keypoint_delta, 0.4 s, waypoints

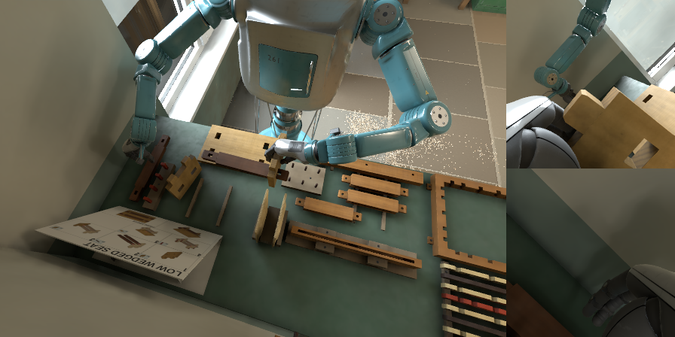R -456 784 435, 6 100 -1, -96 6 26, 50, tips 15 15 124, 21 79 126, 5 79 126. L 46 673 361, -28 96 8, 91 29 -29, 16, tips 15 -32 125, 21 -62 126, 4 -63 126. Base. Camera 860, -4 90 44, 100 5 0

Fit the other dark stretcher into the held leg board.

R498562500503501499494501502t500501500i500499500m500498500 L501499500484495504512504496t501485496i499510497m500507497 B500500500
